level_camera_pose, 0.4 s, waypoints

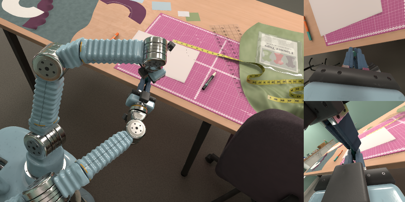R 29 777 657, 17 -5 98, 92 37 -14, 12. L 43 744 654, -2 92 39, 61 32 -73, 13. Camera 1608, 5 81 59, 100 -7 0
R507694414517495598592537486012 L511686413498592539561532427013

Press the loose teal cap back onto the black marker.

R508695414517495598592538486000 L511686413498592539560532427036
